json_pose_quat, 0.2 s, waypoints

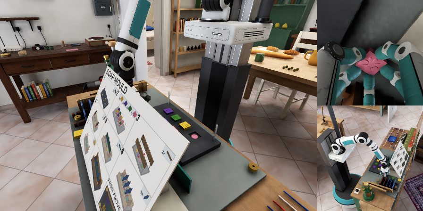R 604 111 32, 0 0 -100, 93 -37 0, 32, tips 0 -24 146, 24 -8 146, 14 19 145, -16 18 145, -22 -6 145. Base. Camera 782 674 441, -43 -74 -52, -86 50 0
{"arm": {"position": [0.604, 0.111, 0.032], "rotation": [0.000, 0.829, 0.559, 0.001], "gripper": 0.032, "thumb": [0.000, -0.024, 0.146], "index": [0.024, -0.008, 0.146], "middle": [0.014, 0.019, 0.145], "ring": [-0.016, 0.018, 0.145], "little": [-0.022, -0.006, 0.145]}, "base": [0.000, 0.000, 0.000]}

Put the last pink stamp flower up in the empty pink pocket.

{"arm": {"gripper": 0.017, "thumb": [0.000, -0.016, 0.142], "index": [0.011, -0.004, 0.140], "middle": [0.008, 0.012, 0.141], "ring": [-0.007, 0.013, 0.141], "little": [-0.014, -0.007, 0.142]}}
